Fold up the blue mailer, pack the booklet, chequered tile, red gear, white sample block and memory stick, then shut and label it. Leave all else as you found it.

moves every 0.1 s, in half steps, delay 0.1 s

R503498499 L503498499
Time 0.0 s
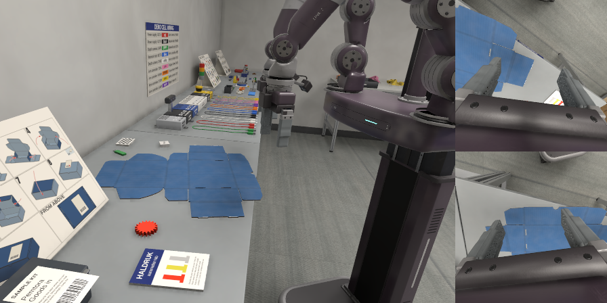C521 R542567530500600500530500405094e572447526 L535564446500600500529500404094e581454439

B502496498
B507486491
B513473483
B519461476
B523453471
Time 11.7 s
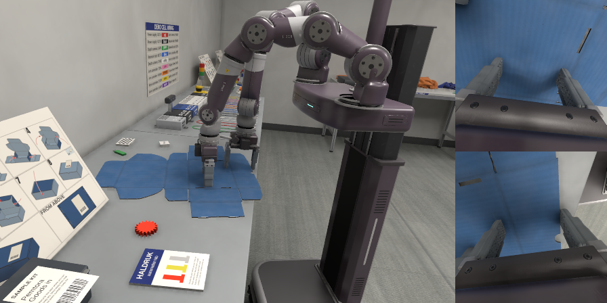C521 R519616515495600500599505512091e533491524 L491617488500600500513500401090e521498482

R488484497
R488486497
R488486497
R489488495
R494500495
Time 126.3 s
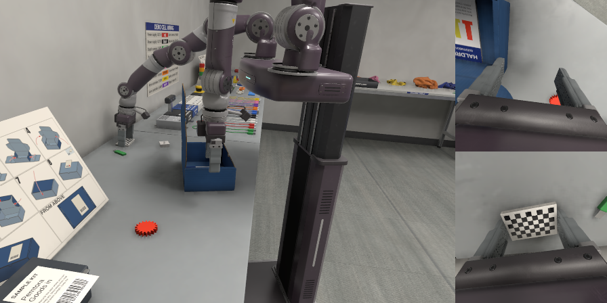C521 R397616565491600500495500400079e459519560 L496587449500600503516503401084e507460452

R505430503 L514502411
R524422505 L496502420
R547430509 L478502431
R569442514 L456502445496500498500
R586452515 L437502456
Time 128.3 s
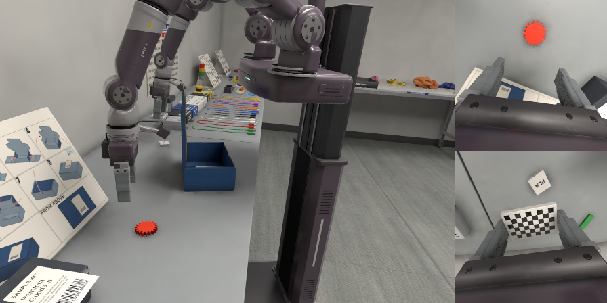C521 R433587573491600500495500400079e475470565 L444590412502600500516500401084e478472427

L439500484
L478498494
hold
hold
hold
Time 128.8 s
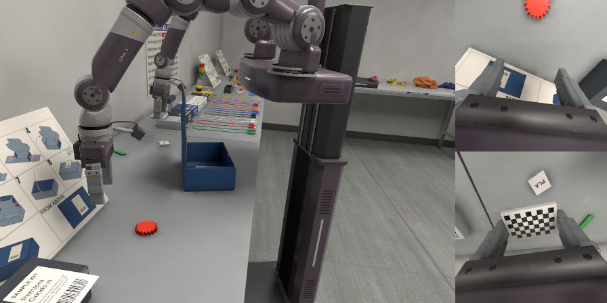C521 R433586573491600500495500400079e475470565 L433590409501600500516500401084e475480427

hold
hold
L502500501
hold
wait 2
B493500500
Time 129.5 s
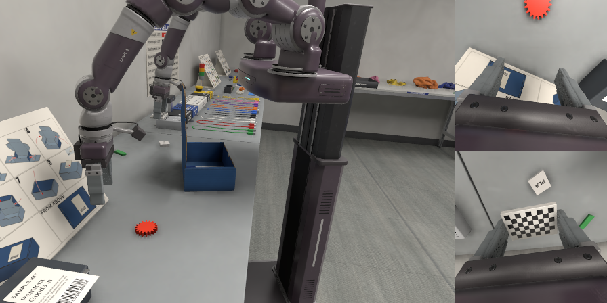C521 R433586573491600500495500400079e475470565 L433590409501600500516500401084e475480427

B478499500
B464499499
B455499499
B454499499
B462499500
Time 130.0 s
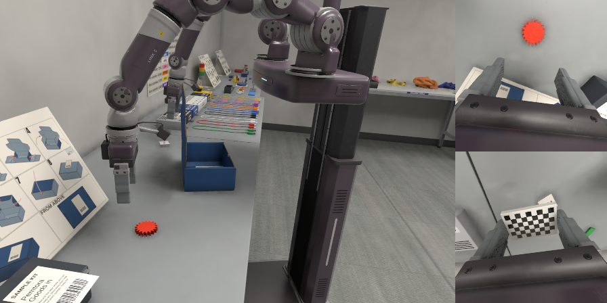C521 R450586576490600500494500400079e489469568 L450590412501600500515500401084e488479430

B477500500
hold
hold
hold
hold
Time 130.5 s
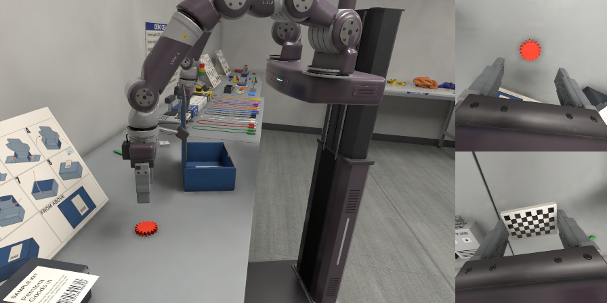C521 R457587577491600500494500400079e499470570 L457591413501600500515500401084e499480432

hold
hold
hold
hold
R538500485500498500500
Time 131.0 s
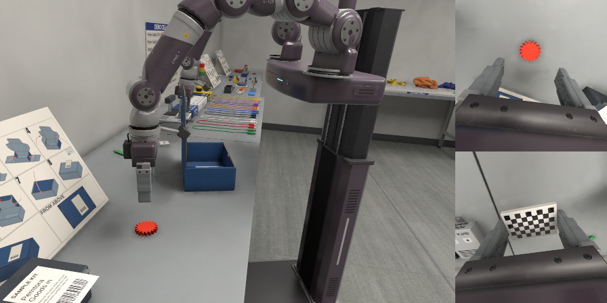C521 R458586577490600500494500400079e499470570 L458590413501600500515500401084e499480432

R581500470500496500500
R595500460500494500500
R586500451498494499500
R564502433498494499500
R540502417498494499500
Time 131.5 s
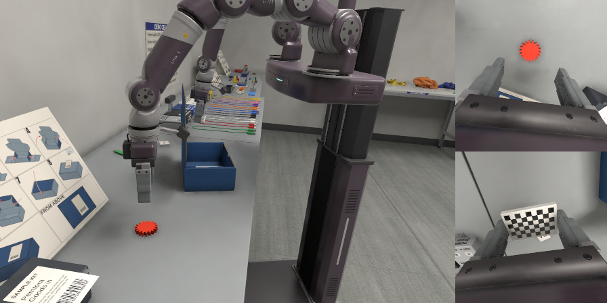C521 R475587569490599500498500400079e506465565 L458590413501600500515500401084e499480432

R524502405498494499500
R515502396498494499500e500498427
R512500393498492499500e522508426 Le498502499
R510498392500494500500
R512498388500494500500
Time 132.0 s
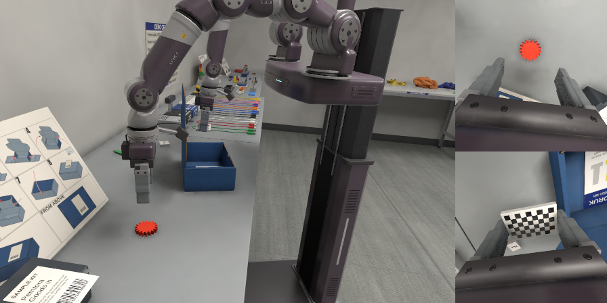C521 R483588541491600499505500400079e507464548 L457591413501600500515500401084e499480432

R514500389498494499500
R513504391498494499500
R513504391496492500500
R512502393496492500500
R514500393498494499500
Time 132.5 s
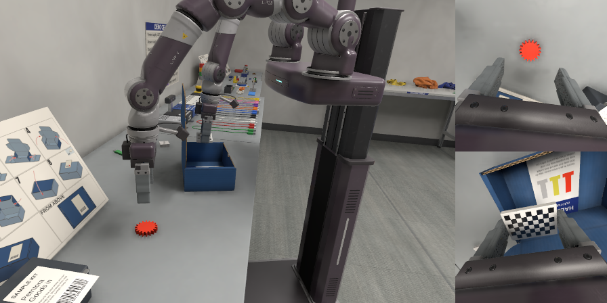C521 R486588511490600499510500401079e515468530 L457591413501600500515500401084e499480432

R512500393498494499500
R511500399
R508500437497496501500
hold
hold
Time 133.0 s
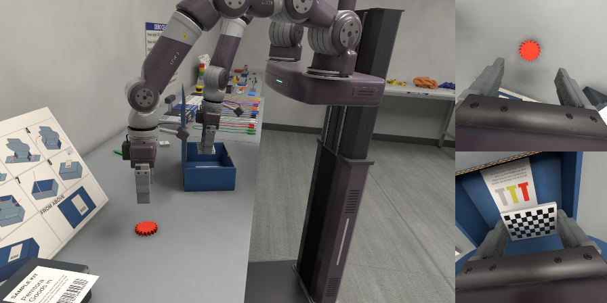C521 R489589488490600499515500401079e518472516 L457591413501600500515500401084e499480432

R501498503
hold
hold
R482532500500498500500
R466568501500496500500
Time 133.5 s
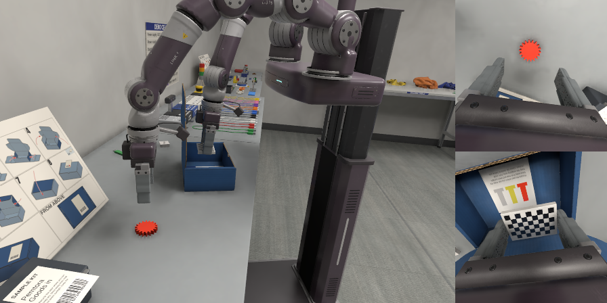C521 R489589488490600498515500401079e518472516 L458591413501600500515500401084e499480432

R470584501
R484582501497498501500
R495572502
R501556503
R503530504
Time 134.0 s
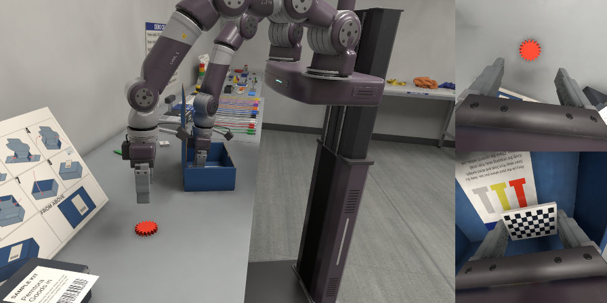C521 R482611488492600498517500401079e511491513 L457591413501600500515500401084e499480432

hold
hold
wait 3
R504498502
hold
hold
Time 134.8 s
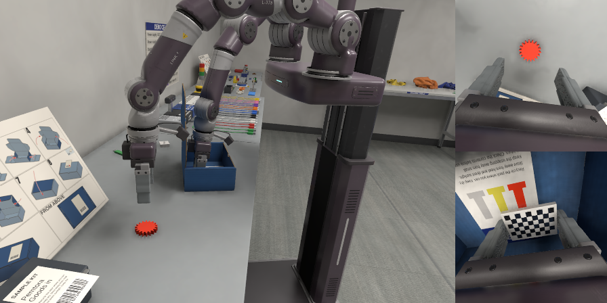C521 R483614488491600497517499401079e511495513 L457591413501600500515500401084e499480432

hold
R503500504
R503502504
R501502503
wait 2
R502502501
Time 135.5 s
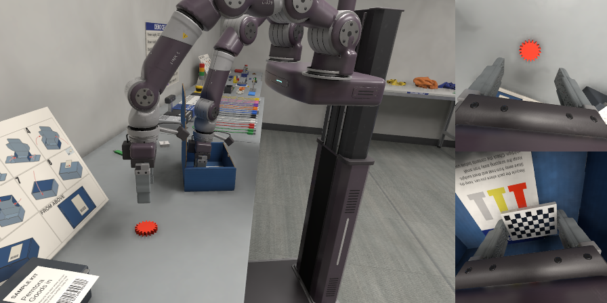C521 R483614488491600498517499401079e511496513 L458591413501600500515500401084e499480432

R502504501
hold
hold
R502502501500500500514
R502494501
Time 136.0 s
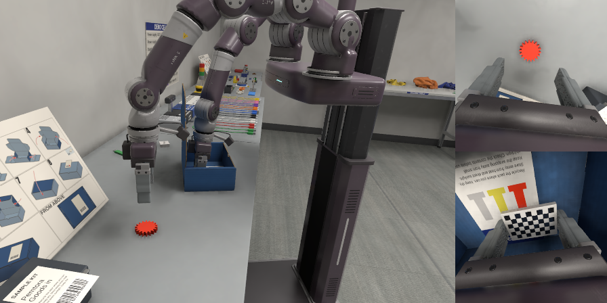C521 R483614488491600498517499401079e511496513 L458590413501600500515500401084e499480432

R501460503
R503422504
R513406504
R524408510
R525426530
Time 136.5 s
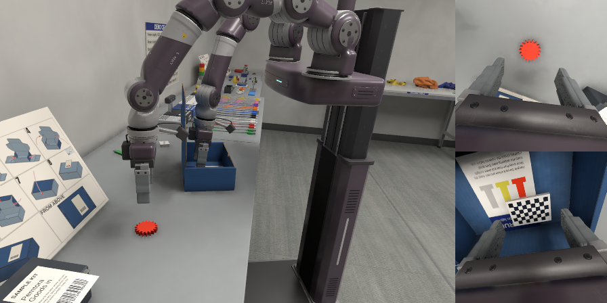C521 R483603488491600498517499401093e513483514 L457591413501600500515500401084e499480432

R519450553501498498500
R504474580502496496500
R492488598502496496500
R489494606502496496500e478482558
R489496606502496496500e481488562
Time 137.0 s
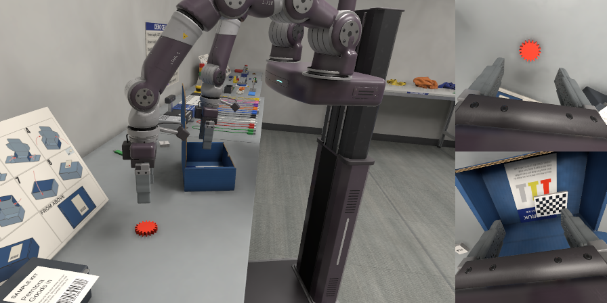C521 R487589502492600497519499402093e514469525 L458591413501600500515500401084e499480432

R489496606502496496500
R489496606503496499500
R488496607503496499500
R488496607504496497500
R488496607504496497500
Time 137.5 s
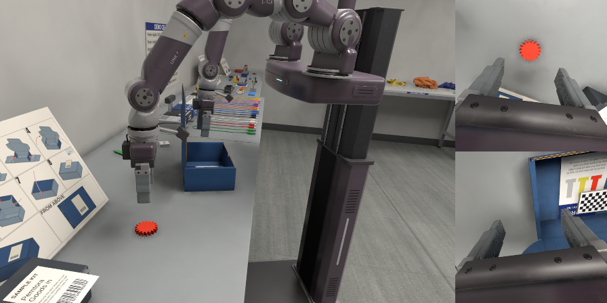C521 R482588533494600497524498403093e509466542 L458591413501600500515500401084e498480432

R489496606504496497500
R484496601503496499500
R478498591503496499500
R466500575504496497500
R450500558504496497500
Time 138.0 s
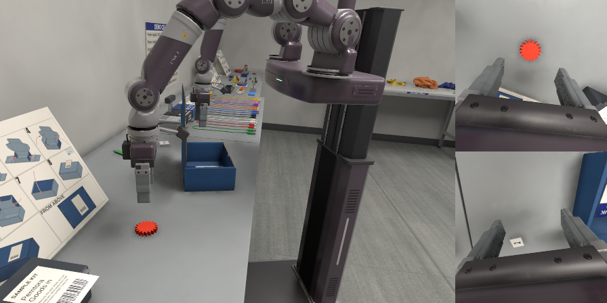C521 R477587560497600497528498404093e506466560 L458590413501600500515500401084e498480432

R433502537504496497500
R422504520
R411506506503496499500
R403506493501496498500
R400506487501496498500
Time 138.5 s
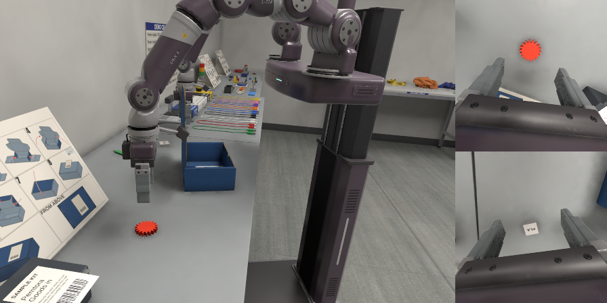C521 R458589568500600499531499405093e496474564 L457590413501600500515500401084e499480432

R406506488500496500500
R444502493
R483500498501498503500
hold
R502496501
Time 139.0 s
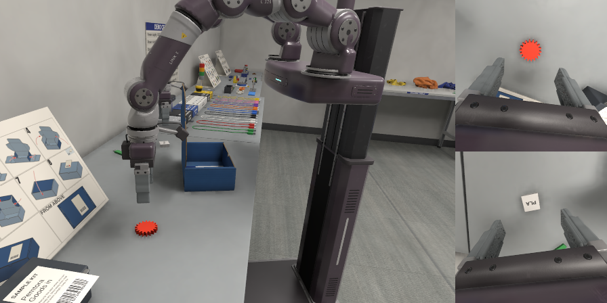C521 R439590565502600499534498406093e487484563 L457591413501600500515500401084e499479432

hold
hold
hold
R500498500
hold
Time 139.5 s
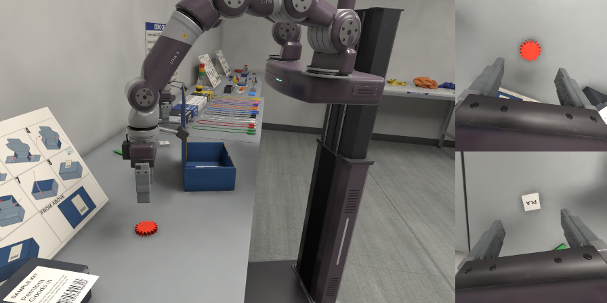C521 R439590566501600499534499406093e487484562 L457591413501600500515500401084e499480432

hold
L502542501500498500500
L499588502500496500500
L498606504
L499600502499498502500
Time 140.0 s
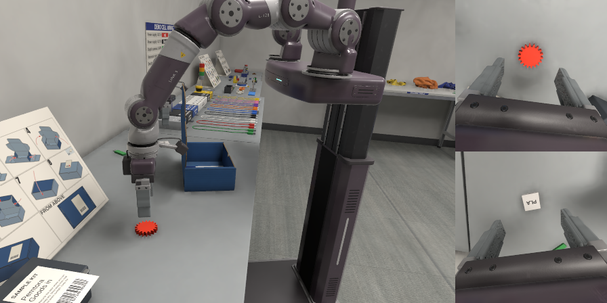C521 R439590566501600499534499406093e487484562 L457603413501600501517500401084e497489431

L502576501
L504546502
L504522502
hold
hold
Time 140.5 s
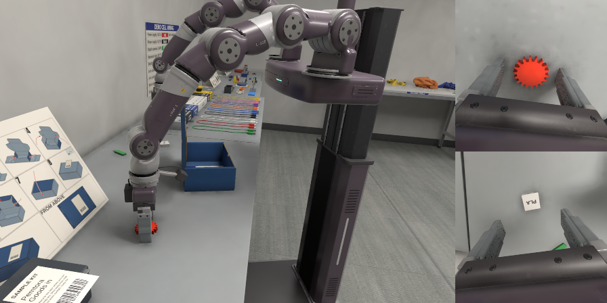C521 R439590565501600499534499406093e487484562 L457618414501600500518500402084e498507432

R500498500500500500477 L502498501500500500461
hold
hold
L502498501
hold
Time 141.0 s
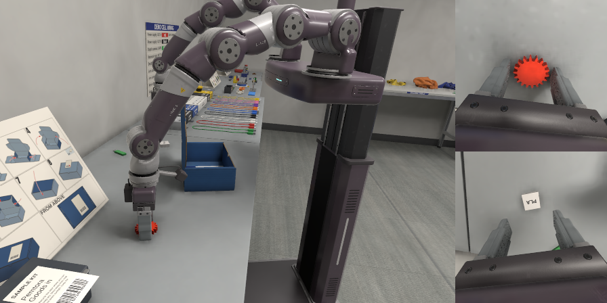C521 R438590565501600499534499406070e487484562 L457618414501600500518500402054e498507432

hold
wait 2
L502492501
L502462501
L506430501
L523424507
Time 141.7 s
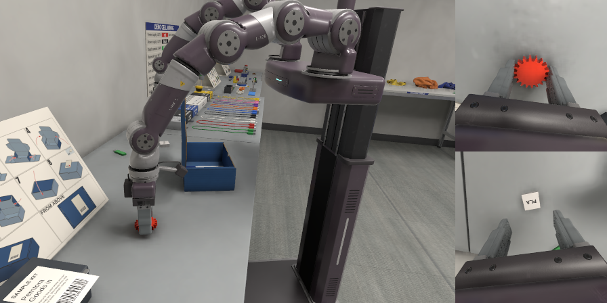C521 R438590565501600500534499406070e487484562 L457613414500600500518500402053e498503432

L542432514
L566446521
L587460527
L596466531
L598466532
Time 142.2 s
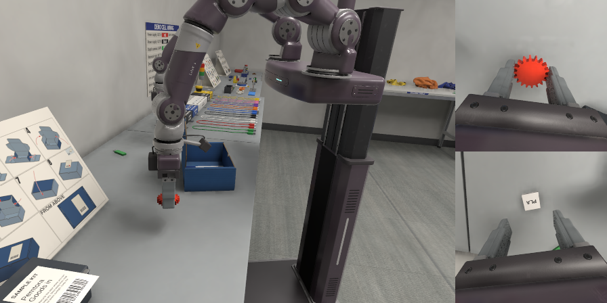C521 R438590565501600499534499406070e487484562 L473598419500600500518500402053e500479432

L595466533
L592468536
L580474546
L565480554
L547486567
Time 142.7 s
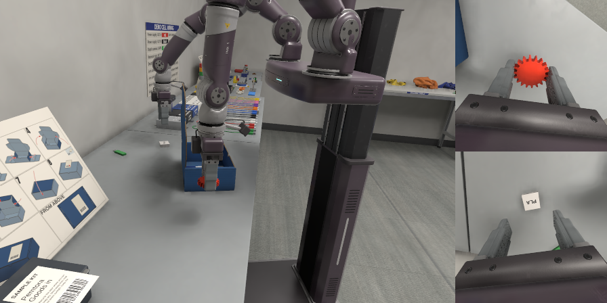C521 R438590565501600499534499406070e487484562 L494590428500600500518500402053e507464434

L530490579
L516496590
L504500597
L497502603
L494502604
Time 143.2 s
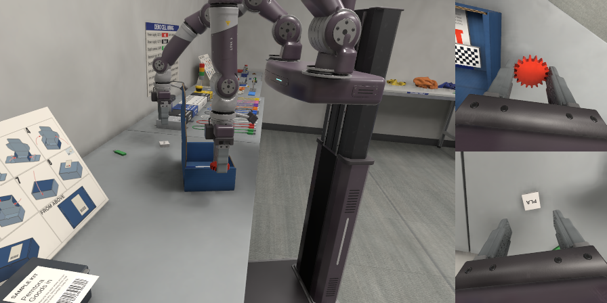C521 R438590565501600500534499406070e487484562 L501588450501600499518499402053e505461451

R503498499 L492502603
L492500603
L491500605
L490502604
L490502604
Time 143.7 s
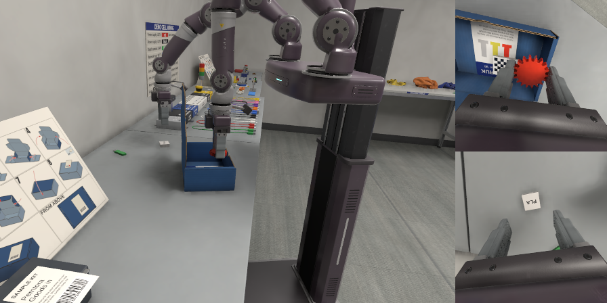C521 R438590566501600499534499406070e487484562 L499590481501600499518499402053e505462477

L486498607502500501500
L488498607
L491500600
L497500561
hold
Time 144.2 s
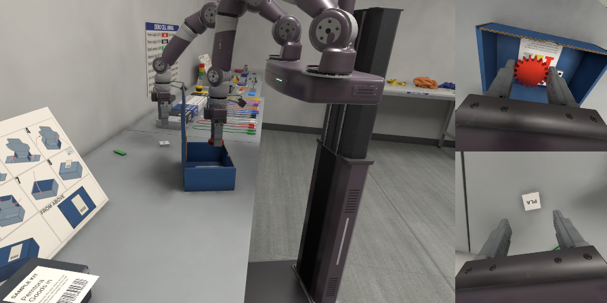C521 R438590566501600499534499406070e487484562 L496590508501600499518499402053e510465499

L502500501
hold
hold
hold
R504498500e504506500
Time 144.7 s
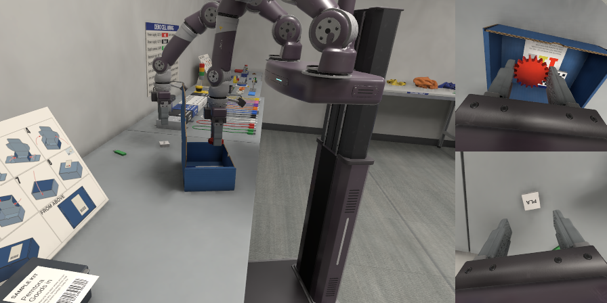C521 R438590566501600499534499406070e487484562 L496591509501600500518500402053e510465500

R505496498 L501498498
hold
hold
hold
hold
L504540497
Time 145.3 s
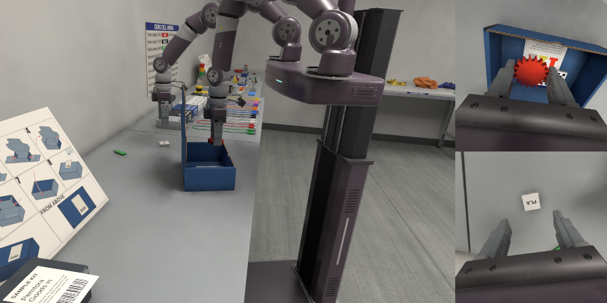C521 R439590566501600499534499406070e488484562 L496590509501600500518500402053e511465500

L504580495
L504596497
L503590499
L503568499
L503542499
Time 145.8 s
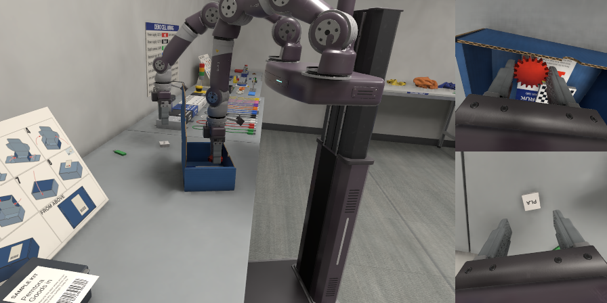C521 R439590566501600499534499406070e488484562 L496607509502600500518499402053e507483502

L504520497
hold
hold
hold
L501500498500500500514
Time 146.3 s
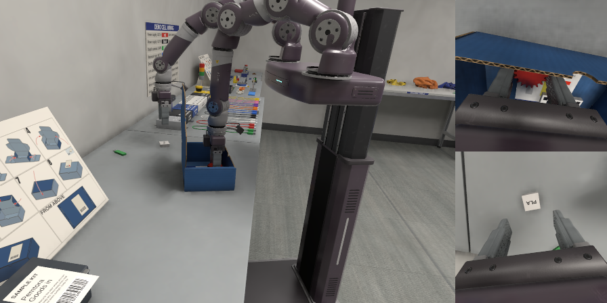C521 R439590566501600499534499406070e488484562 L496615509501600500518500402053e506489503

hold
hold
hold
R503498499 L503482499
L503452499
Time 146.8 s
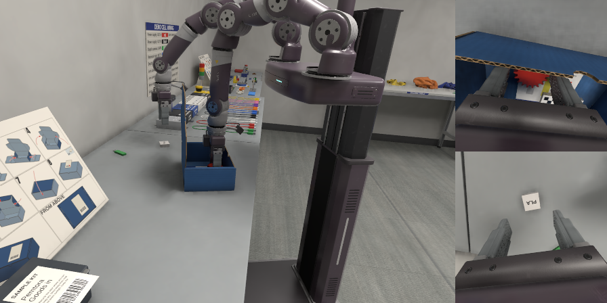C521 R439590566501600499534499406070e488484562 L496615509501600500518500402067e506489503

L500430500
L501424498
L502422496
L501420498
L503438499
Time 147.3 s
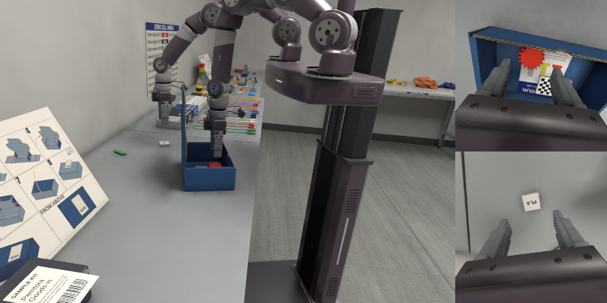C521 R439590566501600499534499406070e488484562 L496598509500600500518500402067e509472501

L504470497
hold
hold
hold
hold
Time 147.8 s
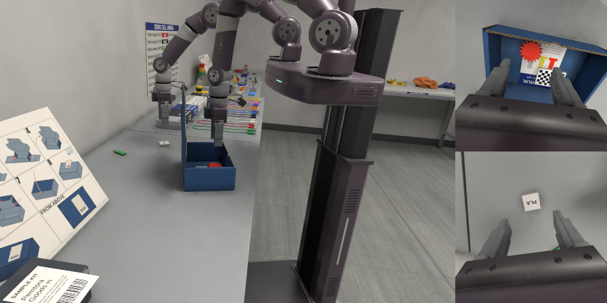C521 R439590566501600499534499406070e488484562 L496590509501600500518500402067e511465500

hold
R504498497
hold
R502496496
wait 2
R502540496
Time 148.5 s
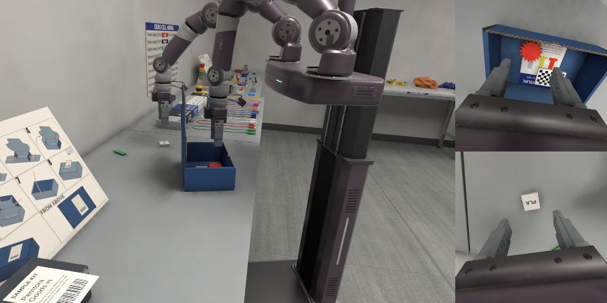C521 R439590565501600499534499406070e488484562 L496590509501600500518500402067e511465500

R503584495
R503600493 L501498498
R503594495
R504574495
R504550497
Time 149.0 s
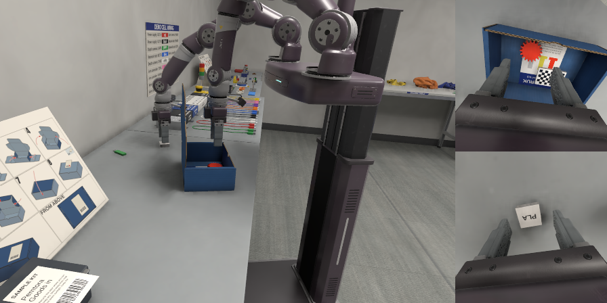C521 R439610564502600499534499406070e485502562 L496590509501600500518500402067e511465499

R503524499
hold
R501500498
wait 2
R501496498
hold
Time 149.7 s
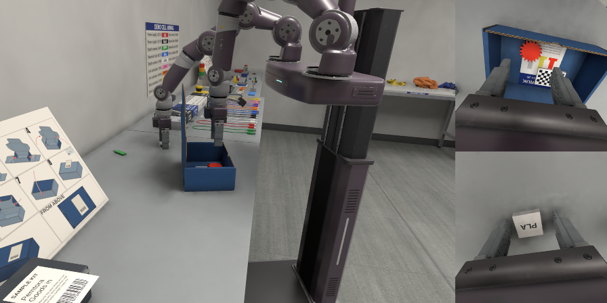C521 R439617564501600500534499406070e485508562 L496590508501600500518500402067e511465499

R501496498
hold
hold
R503496499500500500461 L504496455
L504494413
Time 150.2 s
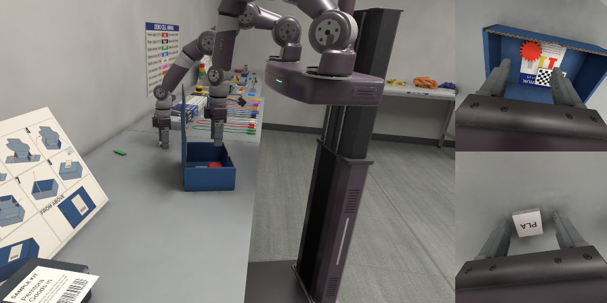C521 R439617564501600499534499406070e485508562 L496590509501600500518500402067e511465499

L505494398
R502492496 L506494396
R503460499 L506494396
R508428502 L505494398
R527422504500502500500 L508494397
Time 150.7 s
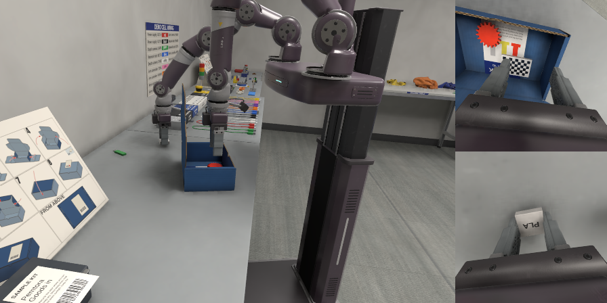C521 R439611564500600499534499406039e485504562 L497588480501600500518500402067e506462480

R553432506 L508494397
R576444508499504497500 L504494400
R592454511 L502494399
R600458513501504498500 L501492398
R598460508501506498500 L497490405
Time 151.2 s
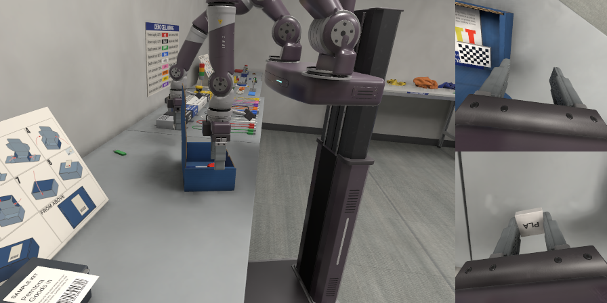C521 R454596566500600499532499405039e493481563 L499588456501600501518501402067e504460456

R589466494 L498492439
R579472479500504496500
R567480459500504496500 L493496497
R556488440499504497500 L496496500
R545494422498504499500 Le547506514
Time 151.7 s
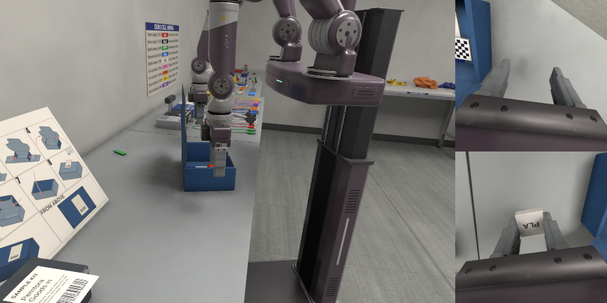C521 R477588561501600500527500404039e504467561 L499587443501600501518500402067e505460444

R536498407498504499500 Le545508513
R534500399498504499500 Le545508513
R531500395498506499500 Le543508512
R531502395 Le543508512
R531502395498504499500 Le543508512
